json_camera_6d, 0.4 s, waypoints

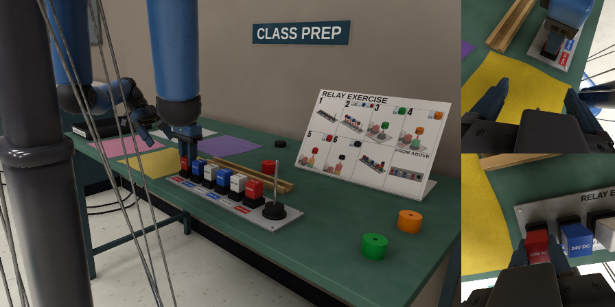R -138 23 1123, 0 95 32, 70 23 -68, 33. L -244 -51 1198, 57 82 -9, -51 27 -81, 94. Base. Camera 436, 1 -95 -31
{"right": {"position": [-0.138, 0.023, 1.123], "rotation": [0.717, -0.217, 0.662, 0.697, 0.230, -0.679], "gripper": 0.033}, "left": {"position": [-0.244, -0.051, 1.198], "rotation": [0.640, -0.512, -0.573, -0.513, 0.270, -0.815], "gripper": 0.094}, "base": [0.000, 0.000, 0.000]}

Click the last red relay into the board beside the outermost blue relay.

{"right": {"position": [-0.138, 0.033, 1.126], "rotation": [0.717, -0.216, 0.663, 0.697, 0.231, -0.679], "gripper": 0.023}, "left": {"position": [-0.243, -0.051, 1.199], "rotation": [0.640, -0.513, -0.572, -0.513, 0.268, -0.815], "gripper": 0.094}, "base": [0.000, 0.000, 0.000]}
